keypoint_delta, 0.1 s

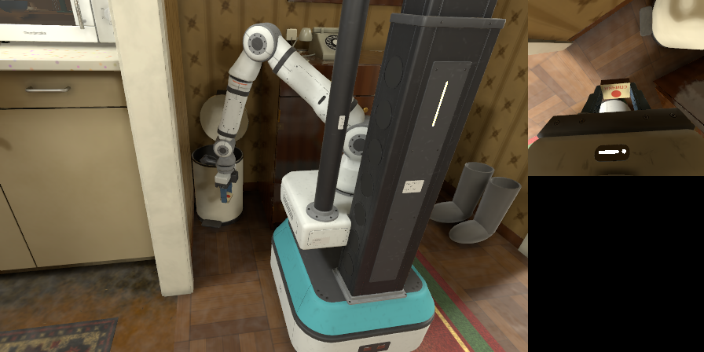R -121 681 1029, 1 100 7, 24 -7 97, 48. Camera 1010, 2 50 87, 100 -4 0

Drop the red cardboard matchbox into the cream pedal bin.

R497462540479500516490499503
